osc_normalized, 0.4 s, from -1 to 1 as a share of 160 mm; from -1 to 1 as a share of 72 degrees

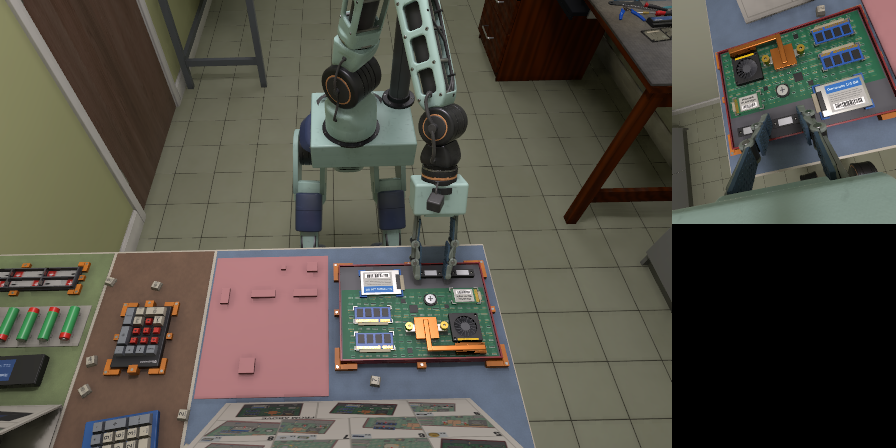R 471 142 895, 50 -1 -87, -1 -100 0, 45. Base. Camera 922 -45 1648, -60 0 -80, 2 100 -2

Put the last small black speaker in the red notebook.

[0.000, -0.001, 0.016, 0.000, 0.000, 0.000, 0.13, 0.000, 0.000, 0.000]
